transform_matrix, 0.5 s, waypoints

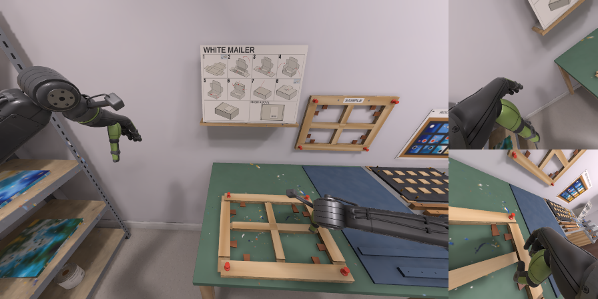R 444 -318 61, 3 -4 -100, 72 -69 5, 17, tips 17 24 106, 17 67 107, 6 44 74, -10 40 66, -22 40 60. L 503 330 337, 1 0 -100, -100 0 -1, 96, tips 15 12 123, 21 -106 124, 4 -106 125, -13 -107 122, -28 -104 102. Base. Camera 112 4 589, 84 4 -54, 5 -100 0
right matrix: 0.694 0.719 0.030 0.444 0.720 -0.693 -0.044 -0.318 -0.011 0.052 -0.999 0.061; gripper: 0.017; thumb: 0.017 0.024 0.106; index: 0.017 0.067 0.107; middle: 0.006 0.044 0.074; ring: -0.010 0.040 0.066; little: -0.022 0.040 0.060
left matrix: -0.003 -1.000 0.010 0.503 -1.000 0.003 0.001 0.330 -0.001 -0.010 -1.000 0.337; gripper: 0.096; thumb: 0.015 0.012 0.123; index: 0.021 -0.106 0.124; middle: 0.004 -0.106 0.125; ring: -0.013 -0.107 0.122; little: -0.028 -0.104 0.102
base: 0.000 0.000 0.000

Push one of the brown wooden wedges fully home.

right matrix: 0.983 0.184 0.000 0.517 0.184 -0.983 -0.009 -0.296 -0.001 0.008 -1.000 0.055; gripper: 0.014; thumb: 0.017 0.026 0.107; index: 0.017 0.067 0.108; middle: 0.006 0.043 0.075; ring: -0.010 0.041 0.066; little: -0.021 0.039 0.060
left matrix: -0.003 -1.000 0.010 0.503 -1.000 0.003 0.000 0.331 0.000 -0.010 -1.000 0.337
